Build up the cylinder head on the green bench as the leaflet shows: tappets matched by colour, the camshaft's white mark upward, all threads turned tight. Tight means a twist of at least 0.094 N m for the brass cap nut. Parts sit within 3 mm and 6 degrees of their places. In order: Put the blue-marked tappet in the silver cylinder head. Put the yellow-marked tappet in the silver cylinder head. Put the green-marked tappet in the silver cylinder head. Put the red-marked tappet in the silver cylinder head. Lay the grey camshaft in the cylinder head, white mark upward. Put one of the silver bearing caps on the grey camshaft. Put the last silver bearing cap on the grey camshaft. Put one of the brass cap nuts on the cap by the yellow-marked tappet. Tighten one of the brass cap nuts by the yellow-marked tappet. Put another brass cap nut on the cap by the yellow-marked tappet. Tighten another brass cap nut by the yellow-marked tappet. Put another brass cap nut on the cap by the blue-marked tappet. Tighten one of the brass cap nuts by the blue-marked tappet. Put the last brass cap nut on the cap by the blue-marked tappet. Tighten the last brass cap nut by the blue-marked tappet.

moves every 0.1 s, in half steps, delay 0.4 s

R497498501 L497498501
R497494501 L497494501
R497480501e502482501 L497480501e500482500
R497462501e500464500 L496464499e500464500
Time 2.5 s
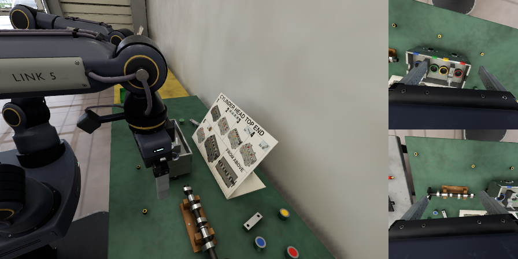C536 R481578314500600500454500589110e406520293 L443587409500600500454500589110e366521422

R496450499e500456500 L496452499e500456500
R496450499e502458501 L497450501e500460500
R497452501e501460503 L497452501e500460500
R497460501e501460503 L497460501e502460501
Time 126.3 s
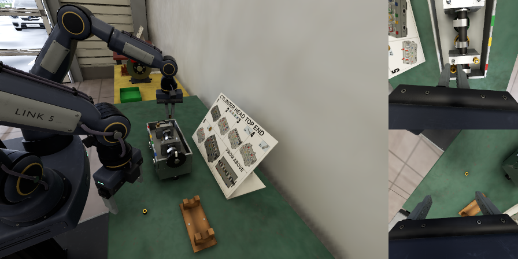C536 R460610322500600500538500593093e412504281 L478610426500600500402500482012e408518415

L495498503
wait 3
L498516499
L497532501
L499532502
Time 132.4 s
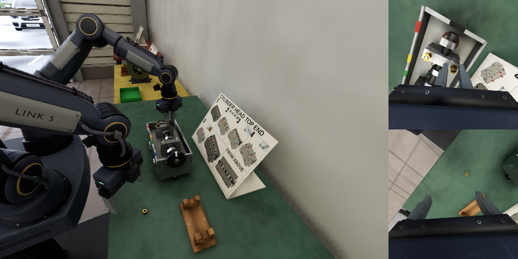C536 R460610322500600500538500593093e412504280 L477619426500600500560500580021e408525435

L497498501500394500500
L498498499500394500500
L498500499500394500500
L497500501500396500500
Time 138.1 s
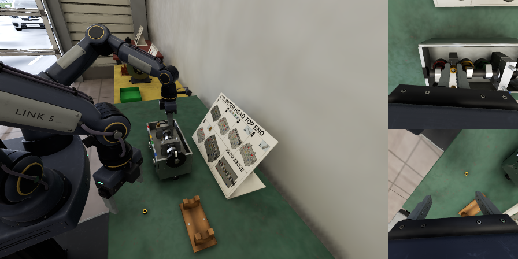C536 R460610322500600500538500593093e412504280 L478619426500600500525500403022e407535449

L496498501501396498500
L497498501500394500500
L498498499500396500500
L498500499500396500500
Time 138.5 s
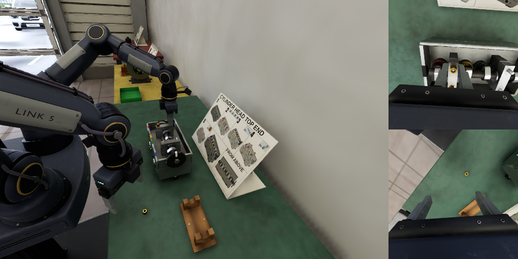C536 R460610322500600500538500593093e412504280 L478619426500600500546500411021e407534448

L497498501500396500500
L497498501500396500500
L498498499500394500500
L498498499500396500500
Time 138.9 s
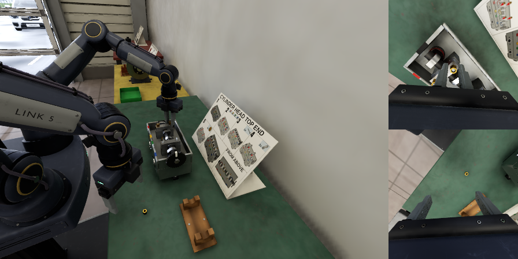C536 R460610322500600500538500593093e412504280 L477619426500600500596500472021e407530443

L498498499500396500500
L496498499500394500500
L497498501500392500500
L497498501500394500500
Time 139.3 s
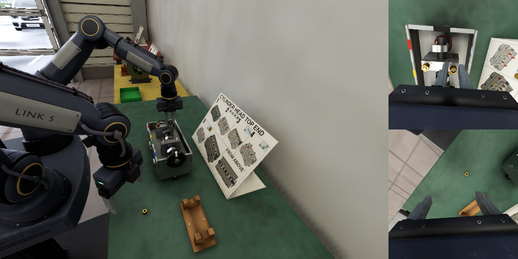C536 R460610322500600500538500593093e412504280 L478619426500600500587500550021e407527437

L498498499500394500500
L498498499500394500500
L497500501500396500500
L497500501500396500500
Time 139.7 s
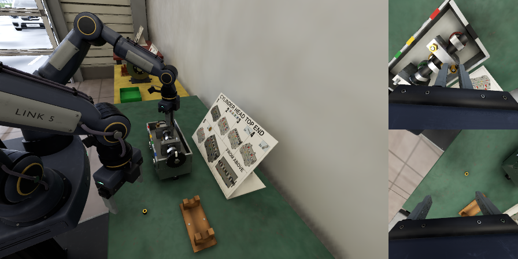C536 R460610322500600500538500593093e412504280 L477619426500600500524500597021e408524431

L496498499500394500500
L498498499500394500500
L497500501500396500500e506496477
L497500501500396500500
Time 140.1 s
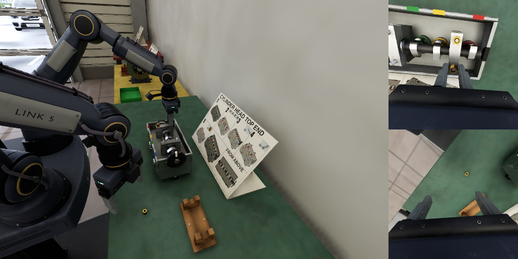C536 R460610322500600500538500593093e412504280 L478619426500600500447500585021e409522425

L496498501500394500500
L498498499501396498500
L498498499501394498500
L498498499500402500500
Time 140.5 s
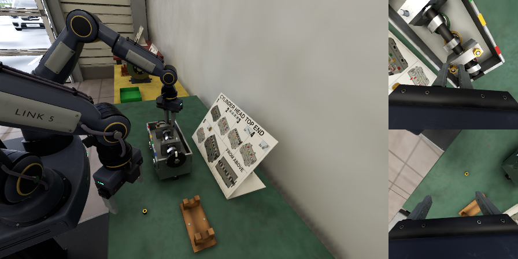C536 R460610322500600500538500593093e412503281 L478619426500600500402500520021e410521418

L497498501500440500500
L497500501500480500500
hold
L497498501500500500479
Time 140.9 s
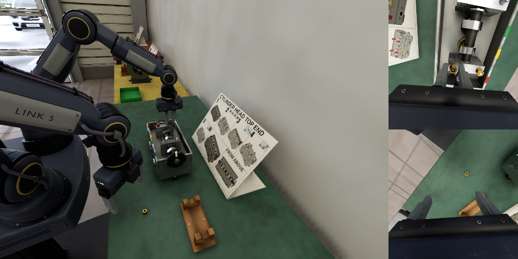C536 R460610322500600500538500593093e412504281 L477619426500600500418500443021e412520411

hold
hold
hold
hold
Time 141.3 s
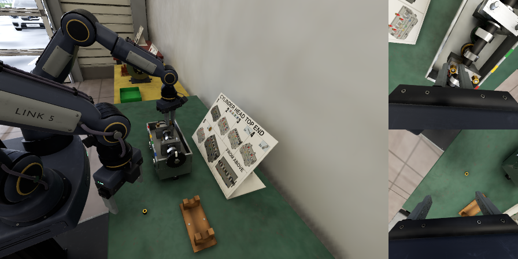C536 R460610322500600500538500593093e412504281 L478619426500600500429500430021e412521410

hold
L498498499500508500500
L498498499500546500500
L498498499500584500500
L498498499500602500500
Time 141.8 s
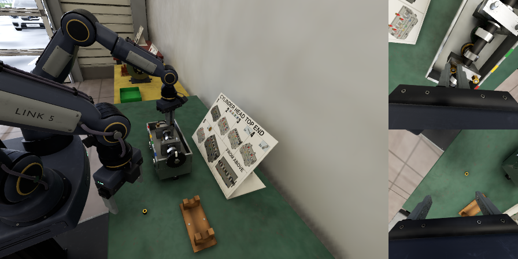C536 R460610322500600500538500593093e412504281 L478619426500600500429500430012e412520410

L496498499500604500500
L496498499500606500500
L496498499500606500500
L496498499500606500500
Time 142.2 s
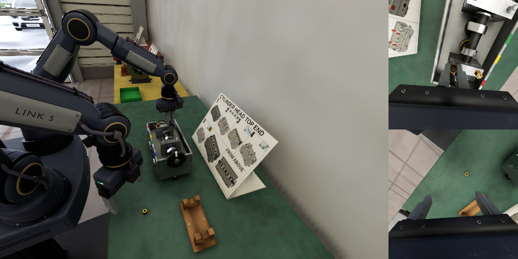C536 R460610322500600500538500593093e412504281 L478619426500600500406500466012e411520415

L496498499500606500500
L496498499499606502500
L496498499499606502500
L496498499500606500500
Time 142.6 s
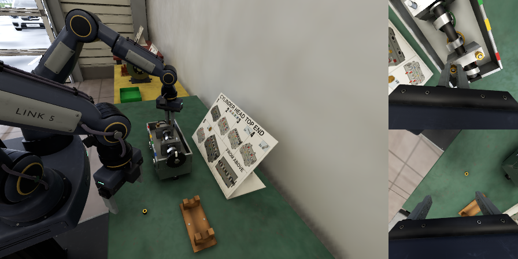C536 R460610322500600500538500593093e412504281 L478619426500600500410500544012e409521422

L496498501500606500500
L496498501499606502500
L496498501499604502500
L496498501500606500500
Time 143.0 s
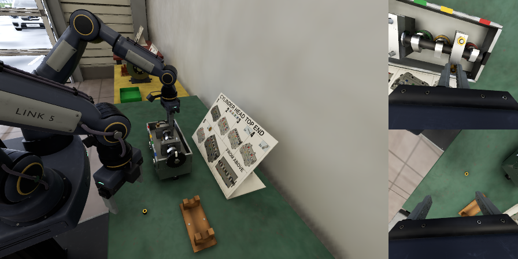C536 R460610322500600500538500593093e412504281 L478619426500600500470500595012e408523429

L496498501500606500500
L496498501500606500500
L496498501500608500500
L497498501500606500500
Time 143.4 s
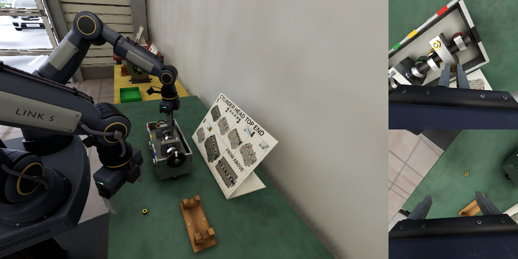C536 R460610322500600500538500593093e412504281 L478619426500600500548500588012e408525435

L497496501500602500500
L497496501500606500500e499522527
L497496501500606500500
L497496501500606500500
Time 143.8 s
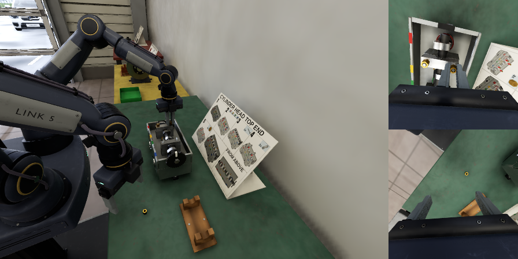C536 R460610322500600500538500593093e412504281 L478619426500600500597500526012e407528441

L497496501500604500500
L497496501501604498500
L497496501501598498500
L497496501500560500500
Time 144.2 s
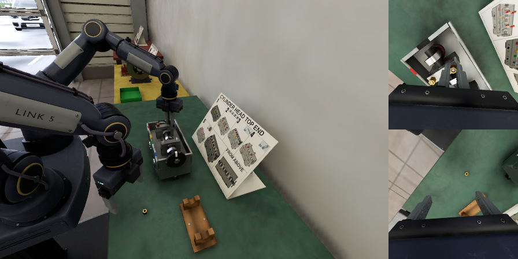C536 R460610322500600500538500593093e412504280 L477619426500600500585500448012e407533446

L497496501500520500500
hold
hold
L497496501500498500510
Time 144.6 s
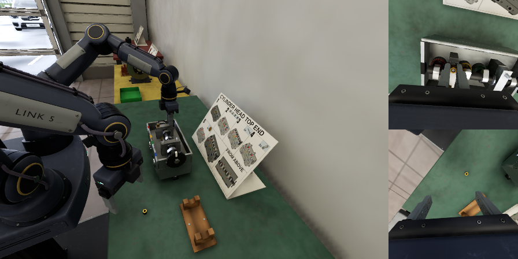C536 R460610322500600500538500593093e412504280 L477619426500600500528500404012e407536449

L497496501500498500509
hold
hold
hold
hold
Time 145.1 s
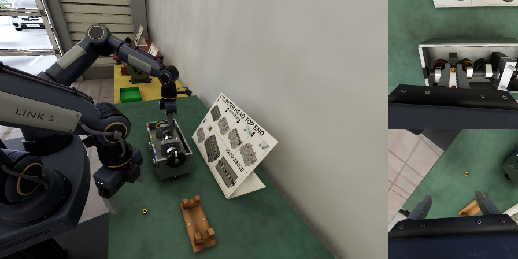C536 R460610322500600500538500593093e412504280 L477619426500600500524500403012e407536450

L499500497500492500500
L499500497500456500500
L496500499500416500500
L496498501500400500500
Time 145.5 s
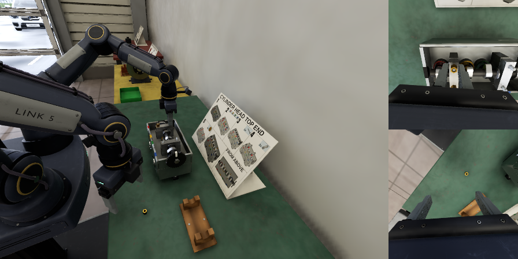C536 R460610322500600500538500593093e412504280 L477619426500600500525500403021e406536449

L498498499500394500500e501486484
L498498499501392498500
L498498499500394500500
L497498501500394500500
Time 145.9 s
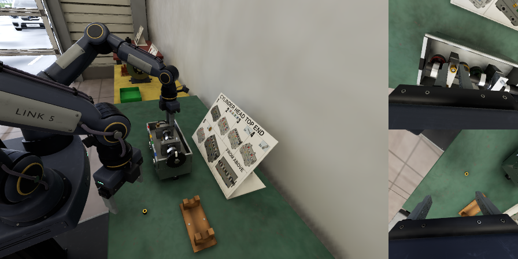C536 R460610322500600500538500593093e412504280 L477619426500600500570500428021e407533446

L499498502500394500500
L497498501500394500500
L498498499500394500500
L496498499500394500500
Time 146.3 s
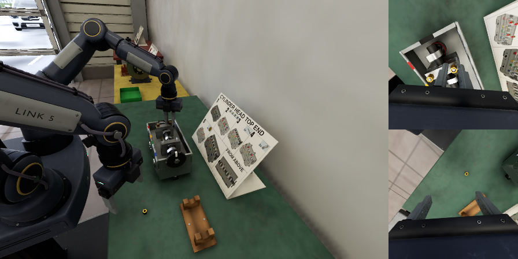C536 R460610322500600500538500593093e412504281 L478619426500600500600500502021e407529442

L498498499500394500500
L498498499500394500500
L497498501500394500500
L496498501500396500500
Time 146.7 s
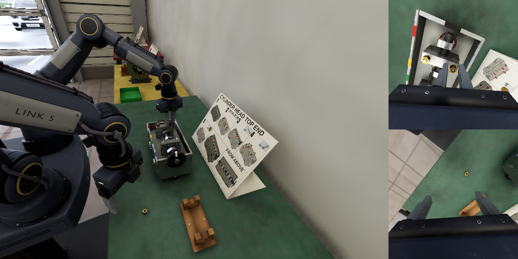C536 R460610322500600500538500593093e412504281 L477619426500600500568500573021e407526436

L498498499500396500500
L498498499500396500500
L497500501500396500500
L497500501500394500500
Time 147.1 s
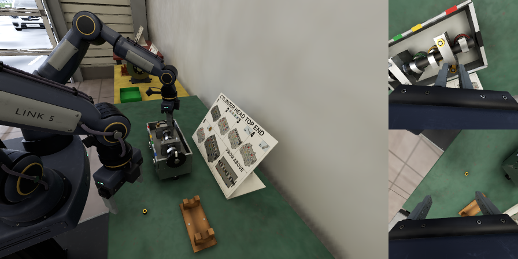C536 R460610322500600500538500593093e412504281 L477619426500600500494500600021e408523430

L498498499500394500500e504496476
L498498499501396498500
L497500501501394498500
L496500499500394500500
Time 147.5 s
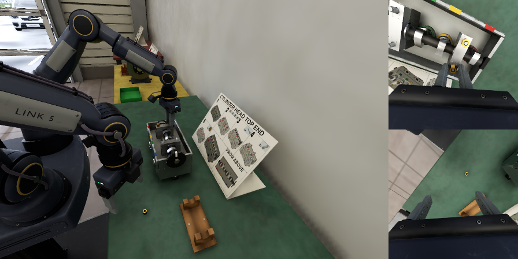C536 R460610322500600500538500593093e412504281 L477619426500600500423500564021e409521423

L496498499500394500500
L497498501500396500500
L497498501500404500500
L497498501500440500500
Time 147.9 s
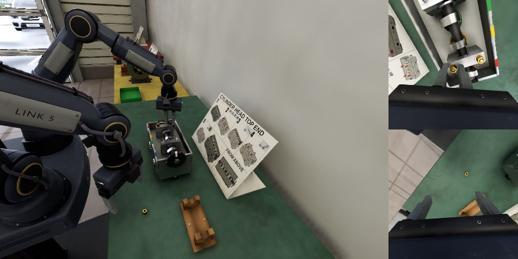C536 R460610322500600500538500593093e412504281 L477619426500600500401500489021e410521417

hold
hold
L498500499500500500479
hold
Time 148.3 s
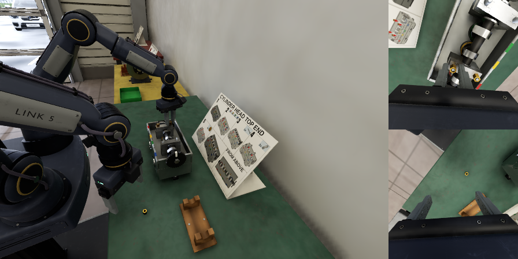C536 R460610322500600500538500593093e412504281 L477619426500600500428500431021e412521410

L497498501
hold
hold
hold
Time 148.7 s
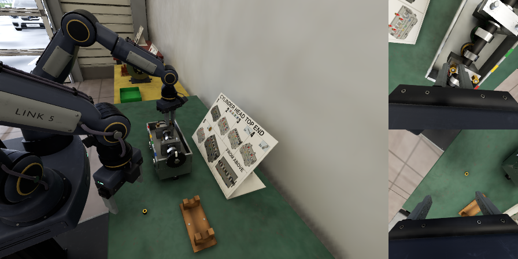C536 R460610322500600500538500593093e412504281 L478619426500600500429500430021e412521410

L496498501501508498500
L496498501501544498500
L496498501500584500500
L496498501500602500500
L496498501500604500500
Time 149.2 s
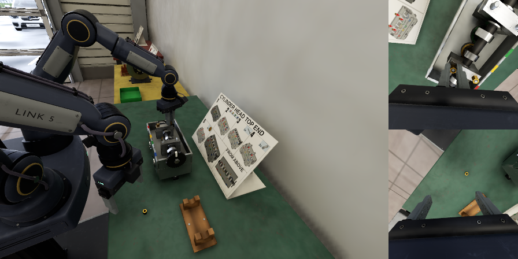C536 R460610322500600500538500593093e412504280 L478619426500600500428500431012e412521410

L497498501499606502500
L497498501499606502500
L497498501500606500500
L497498501500606500500
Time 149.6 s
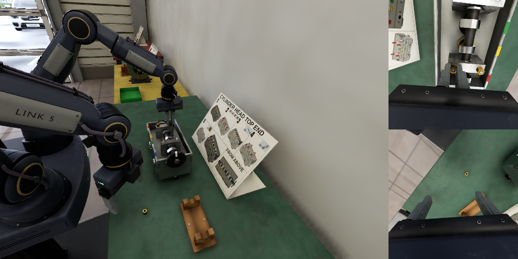C536 R460610322500600500538500593093e412504280 L478619426500600500401501486012e410520417

L497498501500604500500
L497496501500606500500
L497496501500608500500
L497496501500606500500
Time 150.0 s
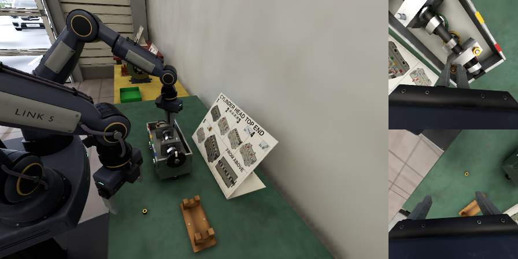C536 R460610322500600500538500593093e412504280 L478619426500600500421500562012e409522424

L497496501500604500500
L497496501500606500500
L498496499500606500500
L498496499500606500500
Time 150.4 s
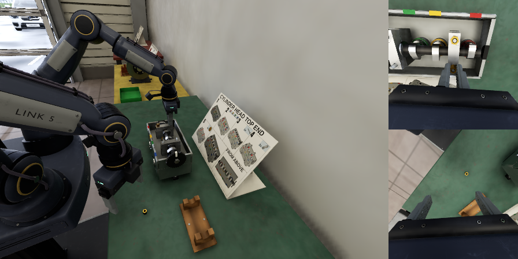C536 R460610322500600500538500593093e412504280 L478619426500600500490500599012e408523431

L498496499500606500500
L498496499500606500500
L498496499500606500500
L498496499500604500500
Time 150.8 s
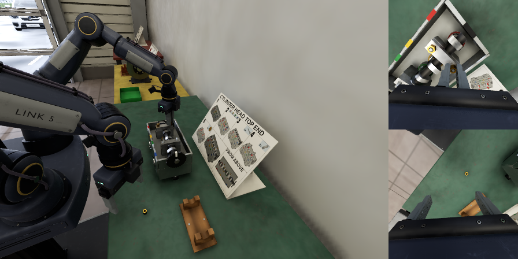C536 R460610322500600500538500593093e412504280 L478619426500600500565500576012e407526437

L498496499500606500500
L497496501500606500500e498522527
L498496499500604500500
L498496499500604500500
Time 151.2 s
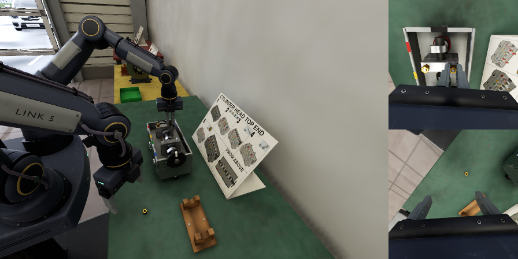C536 R460610322500600500538500593093e412504280 L478619426500600500600500506012e407530442

L498496499500606500500
L498496499500600500500
L497496501500560500500
L497496501500520500500
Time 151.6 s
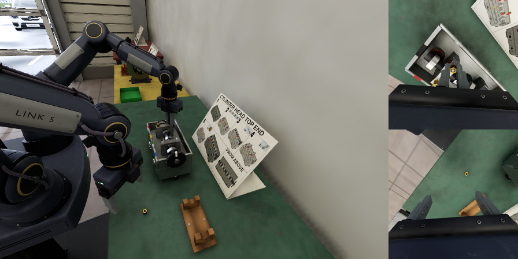C536 R460610322500600500538500593093e412504280 L478619426500600500574500433012e407534447

hold
hold
L498496499500500500510
L498496499500500500509
